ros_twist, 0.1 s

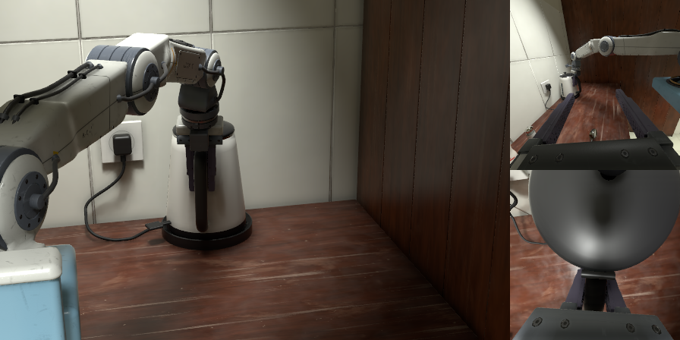R 873 -504 133, 24 -4 -97, -22 -98 -1, 24. L 577 14 327, 19 -98 -7, -98 -19 2, 80. Camera -587 -282 705, 92 -20 -35, -22 -98 -1

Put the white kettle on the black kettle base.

right_twist: {linear: {x: 0.000, y: 0.000, z: 0.000}, angular: {x: 0.00, y: 0.00, z: 0.00}}
right_gripper: {position: 0.060}
left_twist: {linear: {x: 0.000, y: 0.000, z: 0.000}, angular: {x: 0.00, y: 0.00, z: 0.00}}
left_gripper: {position: 0.080}
